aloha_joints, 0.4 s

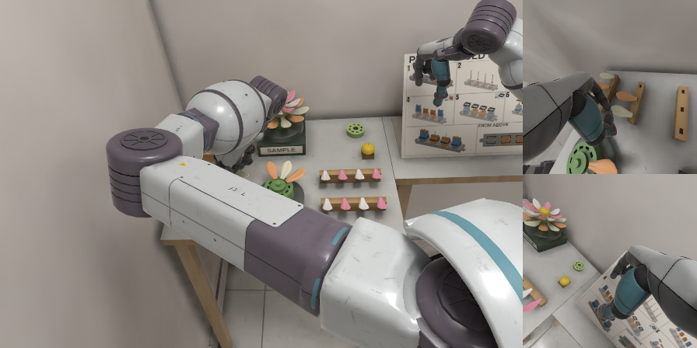R joints 61 37 -35 119 35 -101 45, 681 -164 248, 0 0 -100, 100 0 0, 46, tips 22 12 153, 22 103 155, 8 54 93. L joints 105 44 -109 88 -106 98 -16, 725 359 89, 14 -3 -99, 42 -90 9, 0, tips 24 -43 133, 27 -71 135, 9 -55 80. Torso joints 527. Base. Camera -100 410 928, 68 -10 -72, -25 -96 -11
[1.828, 0.766, -1.908, 1.542, -1.847, 1.719, -0.284, 0.00, 0.024, -0.043, 0.133, 0.027, -0.071, 0.135, 0.009, -0.055, 0.080, 1.068, 0.639, -0.613, 2.076, 0.615, -1.765, 0.784, 0.39, 0.022, 0.012, 0.153, 0.022, 0.103, 0.155, 0.008, 0.054, 0.093, 0.527, 0.000, 0.000, 0.000]

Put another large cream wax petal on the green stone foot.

[1.774, 0.701, -1.784, 1.583, -1.552, 1.810, 0.442, 0.00, 0.025, -0.049, 0.131, 0.028, -0.066, 0.132, 0.009, -0.055, 0.080, 1.077, 0.638, -0.609, 2.081, 0.617, -1.770, 0.785, 0.38, 0.022, 0.013, 0.153, 0.022, 0.104, 0.155, 0.008, 0.054, 0.093, 0.524, 0.000, 0.000, 0.000]
